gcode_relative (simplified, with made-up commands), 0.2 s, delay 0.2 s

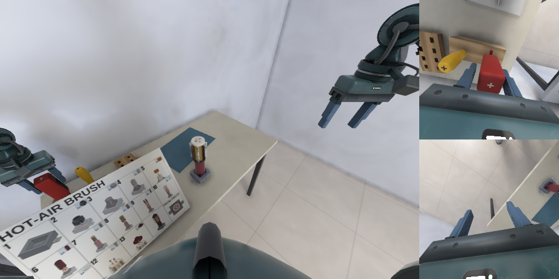R 442 -360 414, 1 0 -100, 0 100 0, 75. L 390 564 189, 1 0 -100, -70 71 -1, 55. Base. Head 0 40. Camera 114 0 630, 76 0 -64, 0 -100 0

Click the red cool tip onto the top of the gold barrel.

T2 G91 G1 X0.2 Y0.2 Z30.9 A0.0 B0.2 C0.5 S54.7
